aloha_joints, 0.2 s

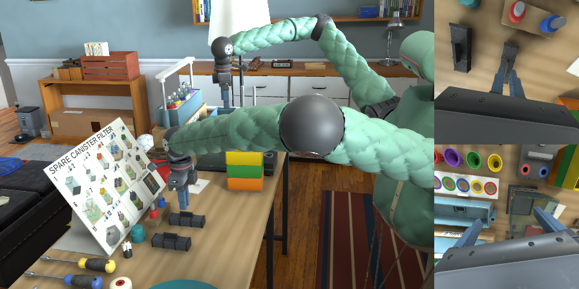R joints -16 121 26 111 -61 85 -149, 640 -476 247, 0 0 -100, 0 100 0, 110. L joints 120 19 -124 92 -61 68 41, 815 -5 73, 0 0 -100, -30 -95 0, 13. Torso joints 594. Base. Camera 755 1066 717, -4 -92 -39, -100 7 -5
[2.086, 0.326, -2.156, 1.601, -1.067, 1.195, 0.724, 0.12, -0.283, 2.106, 0.447, 1.933, -1.056, 1.490, -2.604, 1.00, 0.594, 0.000, 0.000, 0.000]

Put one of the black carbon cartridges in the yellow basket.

[2.071, 0.331, -2.164, 1.619, -1.081, 1.169, 0.745, 0.12, -0.284, 2.106, 0.447, 1.932, -1.056, 1.490, -2.604, 1.00, 0.594, 0.000, 0.000, 0.000]
